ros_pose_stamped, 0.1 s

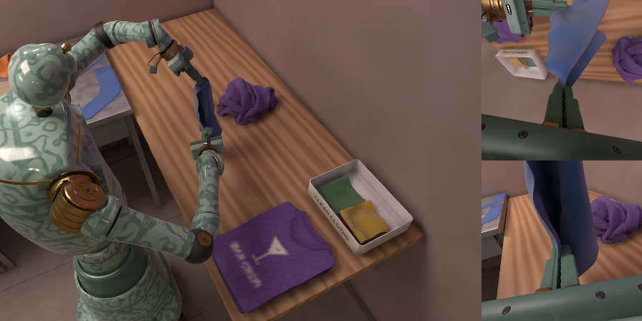R 491 67 981, 30 91 -28, 95 -28 9, 2. L 517 123 1176, 49 -38 -78, 42 89 -16, 2. Base. Camera 191 -871 1984, 27 58 -77, 89 -45 -3
right_pose: {position: {x: 0.4912, y: 0.0674, z: 0.9811}, orientation: {x: -0.623, y: -0.501, z: -0.503, w: 0.329}}
right_gripper: {position: 0.0019}
left_pose: {position: {x: 0.5175, y: 0.1231, z: 1.1756}, orientation: {x: 0.183, y: 0.927, z: -0.146, w: 0.295}}
left_gripper: {position: 0.0023}
base: {forward: 0.0000, left: 0.0000, turn_left: 0.000}

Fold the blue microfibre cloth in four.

right_pose: {position: {x: 0.4917, y: 0.0517, z: 0.9845}, orientation: {x: -0.637, y: -0.518, z: -0.485, w: 0.302}}
right_gripper: {position: 0.0005}
left_pose: {position: {x: 0.5133, y: 0.1273, z: 1.1742}, orientation: {x: 0.115, y: 0.939, z: -0.155, w: 0.286}}
left_gripper: {position: 0.0002}
